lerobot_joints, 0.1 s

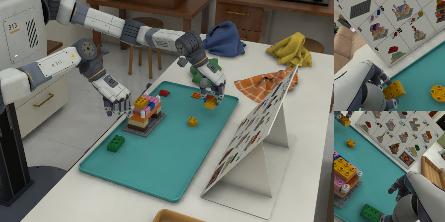R joints 90 37 -90 117 53 -83 82, 533 -85 120, 0 0 -100, 100 2 0, 30, tips 15 16 124, 15 78 125, 6 44 74, -10 41 65, -22 39 59. L joints 66 26 -53 66 41 -70 29, 749 203 69, 0 0 -100, -100 2 0, 14, tips 15 -26 124, 16 -67 125, 6 -44 70, -10 -40 63, -21 -39 56. Torso joints 600. Camera 1073 -1005 800, -32 78 -53, 92 39 2
{"right_j1.pos": 89.6, "right_j2.pos": 37.0, "right_j3.pos": -90.4, "right_j4.pos": 117.0, "right_j5.pos": 52.9, "right_j6.pos": -83.2, "right_j7.pos": 81.5, "right_grip.pos": 32, "right_thumb_x.pos": 14.6, "right_thumb_y.pos": 15.6, "right_thumb_z.pos": 124.3, "right_index_x.pos": 14.8, "right_index_y.pos": 77.7, "right_index_z.pos": 125.1, "right_middle_x.pos": 6.3, "right_middle_y.pos": 43.9, "right_middle_z.pos": 73.9, "right_ring_x.pos": -9.8, "right_ring_y.pos": 41.0, "right_ring_z.pos": 65.3, "right_little_x.pos": -21.6, "right_little_y.pos": 38.9, "right_little_z.pos": 59.4, "left_j1.pos": 66.1, "left_j2.pos": 25.9, "left_j3.pos": -53.3, "left_j4.pos": 65.6, "left_j5.pos": 41.5, "left_j6.pos": -69.7, "left_j7.pos": 29.4, "left_grip.pos": 15, "left_thumb_x.pos": 15.1, "left_thumb_y.pos": -26.0, "left_thumb_z.pos": 124.0, "left_index_x.pos": 15.7, "left_index_y.pos": -66.6, "left_index_z.pos": 125.1, "left_middle_x.pos": 6.1, "left_middle_y.pos": -43.8, "left_middle_z.pos": 70.5, "left_ring_x.pos": -9.8, "left_ring_y.pos": -40.1, "left_ring_z.pos": 62.6, "left_little_x.pos": -20.8, "left_little_y.pos": -39.4, "left_little_z.pos": 56.3, "t1.pos": 599.6}

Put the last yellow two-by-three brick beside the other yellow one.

{"right_j1.pos": 88.7, "right_j2.pos": 44.7, "right_j3.pos": -91.7, "right_j4.pos": 120.1, "right_j5.pos": 52.1, "right_j6.pos": -79.2, "right_j7.pos": 78.0, "right_grip.pos": 31, "right_thumb_x.pos": 14.4, "right_thumb_y.pos": 15.7, "right_thumb_z.pos": 124.3, "right_index_x.pos": 14.7, "right_index_y.pos": 77.6, "right_index_z.pos": 125.2, "right_middle_x.pos": 6.3, "right_middle_y.pos": 44.1, "right_middle_z.pos": 73.5, "right_ring_x.pos": -9.8, "right_ring_y.pos": 40.0, "right_ring_z.pos": 66.3, "right_little_x.pos": -21.6, "right_little_y.pos": 39.0, "right_little_z.pos": 59.7, "left_j1.pos": 65.2, "left_j2.pos": 28.7, "left_j3.pos": -53.0, "left_j4.pos": 78.4, "left_j5.pos": 40.9, "left_j6.pos": -77.7, "left_j7.pos": 36.1, "left_grip.pos": 1, "left_thumb_x.pos": 17.0, "left_thumb_y.pos": -48.3, "left_thumb_z.pos": 117.2, "left_index_x.pos": 18.5, "left_index_y.pos": -44.5, "left_index_z.pos": 118.1, "left_middle_x.pos": 6.1, "left_middle_y.pos": -43.8, "left_middle_z.pos": 67.5, "left_ring_x.pos": -9.8, "left_ring_y.pos": -40.1, "left_ring_z.pos": 59.6, "left_little_x.pos": -20.0, "left_little_y.pos": -39.6, "left_little_z.pos": 55.0, "t1.pos": 598.4}
